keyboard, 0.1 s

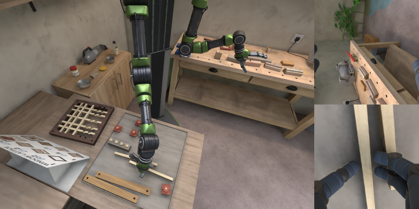R -29 852 274, 4 99 11, 36 -12 93, 19, tips 0 -19 145, 12 17 146, -12 18 146. L 712 565 904, 87 42 -27, -40 91 13, 126, tips 0 75 145, 12 -74 147, -12 -74 147. Base. Camera 882, 3 75 66, 100 -4 0

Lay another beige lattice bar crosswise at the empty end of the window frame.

R> x8
